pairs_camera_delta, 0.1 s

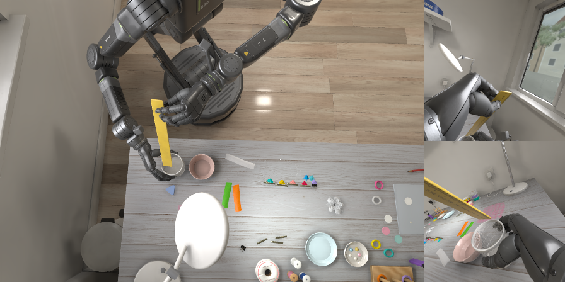R -149 91 995, 86 20 47, -12 97 -20, 75, tips 15 3 125, 21 92 125, 4 94 125, -12 91 122, -28 90 109. L -137 -82 714, -91 26 32, 1 -76 65, 0, tips 17 -38 124, 23 -51 126, 4 -53 125, -12 -53 121, -27 -50 109. Camera 1056, 0 -21 -98

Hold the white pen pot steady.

R: position x=+0 y=+0 z=+0 grip=-15 thumb thumb_x=+0 thumb_y=+10 thumb_z=+1 index index_x=+0 index_y=-5 index_z=+0 middle middle_x=+0 middle_y=-2 middle_z=+0 ring ring_x=+0 ring_y=-1 ring_z=+0 little little_x=+0 little_y=+2 little_z=+0 | L: position x=+0 y=+8 z=+26 rotation rx=+1.3 ry=+1.1 rz=-1.0 thumb thumb_x=+2 thumb_y=-19 thumb_z=-8 index index_x=-3 index_y=+15 index_z=-7 middle middle_x=+0 middle_y=+3 middle_z=-1 ring ring_x=+0 ring_y=+2 ring_z=-1 little little_x=+0 little_y=+0 little_z=+0
